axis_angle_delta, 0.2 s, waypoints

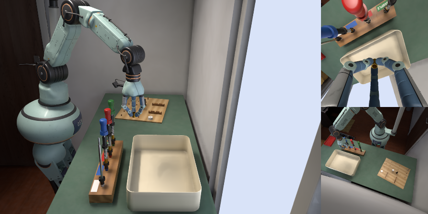R 441 -302 301, 0 0 -100, 83 55 0, 10, tips 0 -12 147, 10 6 146, -13 7 147. Base. Camera 525 -1290 776, 3 91 -41, 100 -2 3

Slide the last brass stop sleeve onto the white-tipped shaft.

position: -2.0 -4.8 0.7; rotation: -0.40 0.23 -0.89 1.1; gripper: 0.0; thumb: 0.0 0.5 -0.2; index: -0.7 -0.4 -0.3; middle: 0.7 -0.4 -0.4
